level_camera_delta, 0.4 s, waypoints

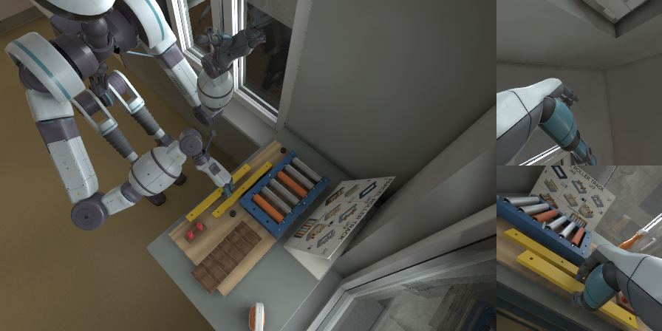R -80 1087 507, 3 100 -4, 71 -5 -70, 23, tips 22 36 153, 30 79 154, 5 80 155. L -42 488 658, -27 -73 -63, -95 30 5, 119, tips 21 14 152, 30 -130 154, 6 -130 154. Base. Camera 1937, 2 87 49, 100 -2 0

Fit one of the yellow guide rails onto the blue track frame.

R530430495500500500485t502520494i500487496m500493497 L500500500t500500500i500500500m500500500 B500500500
